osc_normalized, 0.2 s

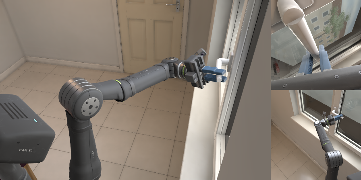R 310 -430 1421, -51 -81 29, 0 34 94, 17. Camera -345 -362 1854, 74 26 -62, 29 -96 -6

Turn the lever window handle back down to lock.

[0.001, 0.000, -0.054, 0.006, -0.076, 0.006, 0.99]
